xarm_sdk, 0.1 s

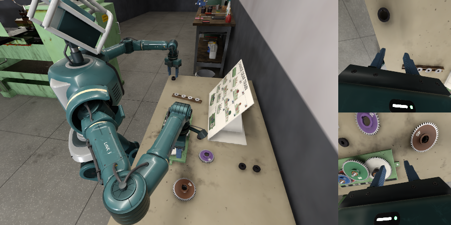R 310 -329 112, 0 1 -100, -52 -85 0, 50. L 548 297 94, 0 0 -100, 56 -83 0, 50. Base. Camera 127 -709 687, 26 70 -66, 93 -38 -3
right.set_servo_cartesian([310.4, -329.5, 111.6, -179.8, 0.4, -31.4])
right.set_gripper_position(389)
left.set_servo_cartesian([548.5, 297.3, 93.8, 179.9, 0.0, 33.9])
left.set_gripper_position(383)
base.move(0.0, 0.0, 0.0)

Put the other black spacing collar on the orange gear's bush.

right.set_servo_cartesian([309.9, -329.7, 111.5, -180.0, -0.1, -31.4])
left.set_servo_cartesian([570.3, 345.9, 84.6, 180.0, -0.3, 44.8])
base.move(-0.1, 0.1, 0.0)
